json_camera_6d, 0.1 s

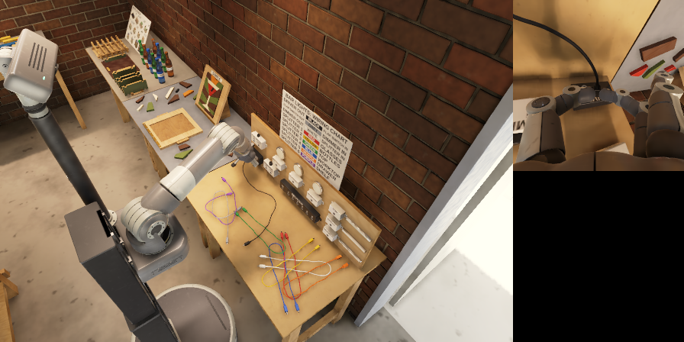R -45 -75 1875, 11 18 98, -70 -69 20, 5, tips 0 -17 158, 30 103 173, 0 11 159, -30 99 175. Base. Camera 2280, 0 -67 -74
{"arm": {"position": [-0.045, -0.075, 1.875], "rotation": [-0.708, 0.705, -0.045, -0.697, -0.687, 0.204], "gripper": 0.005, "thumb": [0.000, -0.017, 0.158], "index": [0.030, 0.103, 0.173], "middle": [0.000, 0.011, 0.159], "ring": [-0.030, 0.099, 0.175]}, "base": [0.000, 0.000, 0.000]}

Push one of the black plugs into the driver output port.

{"arm": {"position": [-0.062, -0.066, 1.866], "rotation": [-0.768, 0.641, -0.014, -0.632, -0.754, 0.180], "gripper": 0.000, "thumb": [0.000, -0.001, 0.147], "index": [0.030, 0.108, 0.170], "middle": [0.000, -0.013, 0.143], "ring": [-0.030, 0.096, 0.176]}, "base": [0.000, 0.000, 0.000]}
